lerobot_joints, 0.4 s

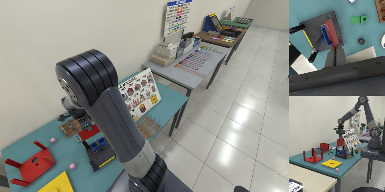R joints -5 31 98 0 52 -72, 465 35 959, 0 0 -100, 98 -22 0, 3. Torso joints 531. Base. Camera -5 92 1560, 47 -54 -70, -75 -66 0
{"j1.pos": -4.9, "j2.pos": 30.6, "j3.pos": 97.6, "j4.pos": 0.0, "j5.pos": 51.6, "j6.pos": -72.5, "grip.pos": 3, "t1.pos": 530.8, "forward.pos": 0.0, "left.pos": 0.0, "turn_left.pos": 0.0}

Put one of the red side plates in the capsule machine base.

{"j1.pos": -5.0, "j2.pos": 33.4, "j3.pos": 98.5, "j4.pos": 0.1, "j5.pos": 47.9, "j6.pos": -72.4, "grip.pos": 0, "t1.pos": 530.8, "forward.pos": 0.1, "left.pos": -0.3, "turn_left.pos": 0.0}
